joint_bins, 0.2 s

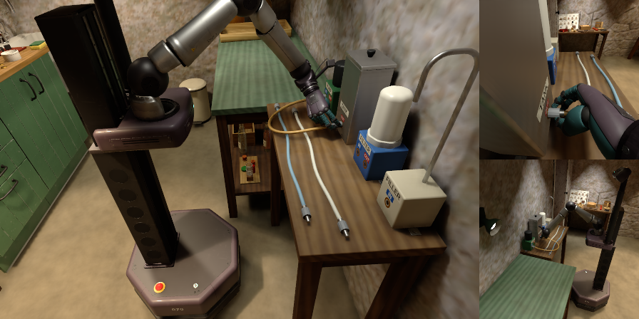R joints -20 61 8 79 110 -65 6, 651 79 849, 60 -15 -79, -24 -97 1, 10, tips 9 37 123, 27 62 126, 5 61 125, -10 42 56, -22 42 51. Torso joints 680. Base. Camera 333 -790 1402, -3 78 -62, 100 -2 -7

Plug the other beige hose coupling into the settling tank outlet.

128 128 128 128 128 128 128 0 128 128 128 128 128 128 128 128 128 128 128 128 128 128 128 128 128 128 128
